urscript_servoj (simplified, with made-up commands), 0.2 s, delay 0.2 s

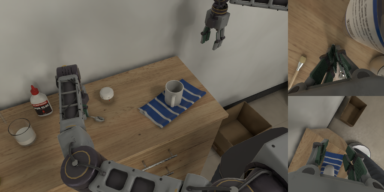R joints 108 30 -112 69 -70 84 -72, 699 -199 1058, 0 0 -100, -96 -29 0, 55. L joints 65 44 -62 58 70 -89 59, 696 445 877, 0 0 -100, 76 -65 0, 8. Torso joints 361. Camera 2 458 1707, 61 -27 -75, -42 -91 -1
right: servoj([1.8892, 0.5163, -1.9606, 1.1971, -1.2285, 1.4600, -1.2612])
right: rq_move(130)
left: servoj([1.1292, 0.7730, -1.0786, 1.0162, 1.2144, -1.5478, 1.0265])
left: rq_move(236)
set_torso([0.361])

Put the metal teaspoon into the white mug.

right: servoj([1.8906, 0.5185, -1.9607, 1.2008, -1.2289, 1.4597, -1.2597])
left: servoj([1.1618, 0.7898, -1.0598, 1.0486, 1.2179, -1.6092, 1.0362])
left: rq_move(242)
